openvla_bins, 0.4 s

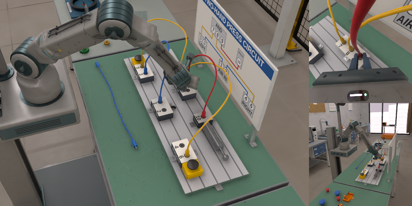R 142 -81 1520, 26 11 96, 92 28 -28, 14. Camera 1928, 0 -70 -72

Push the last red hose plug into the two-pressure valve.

128 127 131 129 126 126 0
